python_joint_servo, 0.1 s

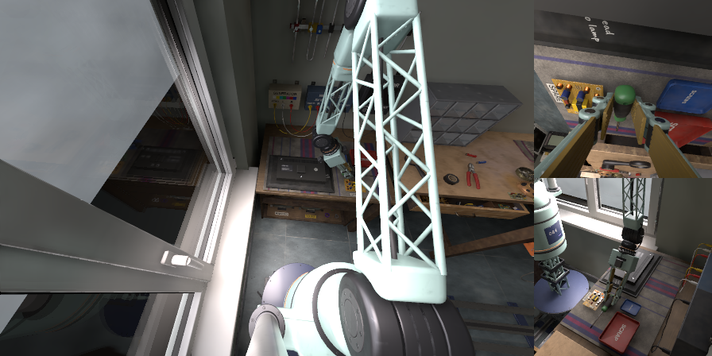R joints -2 61 118 -86 40 -2, 673 -192 42, 0 -64 -77, 100 0 0, 32. Torso joints 211. Camera 49 217 882, 54 5 -84, 9 -100 0
arm.servo_j([-0.040, 1.064, 2.058, -1.505, 0.699, -0.032])
arm.gripper.move(0.032)
torso.move(0.211)

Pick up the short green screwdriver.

arm.servo_j([-0.039, 1.052, 2.064, -1.505, 0.695, -0.029])
arm.gripper.move(0.000)
